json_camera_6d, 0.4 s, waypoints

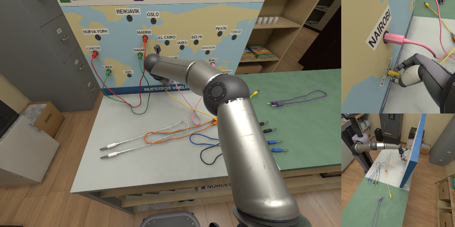R -40 -171 673, -38 -8 92, 87 31 39, 4, tips 10 28 104, 13 52 106, 6 38 53, -8 36 47. Base. Head -6 49. Camera 489, 0 -66 -75
{"arm": {"position": [-0.040, -0.171, 0.673], "rotation": [0.321, -0.946, 0.051, 0.866, 0.315, 0.389], "gripper": 0.004, "thumb": [0.010, 0.028, 0.104], "index": [0.013, 0.052, 0.106], "middle": [0.006, 0.038, 0.053], "ring": [-0.008, 0.036, 0.047]}, "base": [0.000, 0.000, 0.000], "head": [-0.100, 0.850]}

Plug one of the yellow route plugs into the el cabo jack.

{"arm": {"position": [-0.040, -0.170, 0.673], "rotation": [0.321, -0.946, 0.053, 0.866, 0.315, 0.389], "gripper": 0.013, "thumb": [0.011, 0.022, 0.104], "index": [0.012, 0.057, 0.105], "middle": [0.006, 0.037, 0.057], "ring": [-0.008, 0.035, 0.051]}, "base": [0.000, 0.000, 0.000], "head": [-0.100, 0.850]}
